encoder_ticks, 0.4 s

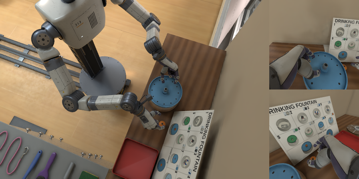R joints 49 20 -41 84 20 -65 86, 733 -86 123, 34 56 -75, 85 -53 -1, 34, tips 16 13 124, 15 81 126, 6 43 74, -10 40 66, -22 39 60. L joints 38 23 -35 112 11 -85 93, 627 103 149, 41 -51 -76, -79 -62 -1, 31, tips 15 -15 124, 15 -78 125, 7 -43 74, -10 -40 66, -21 -39 59. Torso joints 705. Base. Camera 800 -304 1177, -26 22 -94, 73 69 -4
2611,2272,1582,3007,2276,1308,3024,34,16,13,124,15,81,126,6,43,74,-10,40,66,-22,39,60,2477,2311,1650,3322,2170,1084,3104,31,15,-15,124,15,-78,125,7,-43,74,-10,-40,66,-21,-39,59,705,0,0,2048

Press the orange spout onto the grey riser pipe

2569,2224,1560,2925,2161,1366,3098,34,16,13,124,15,80,126,6,43,74,-10,40,65,-21,39,59,2419,2461,1775,3419,2302,1094,3079,31,15,-15,124,15,-79,126,7,-43,74,-10,-40,66,-21,-39,59,705,0,0,2048
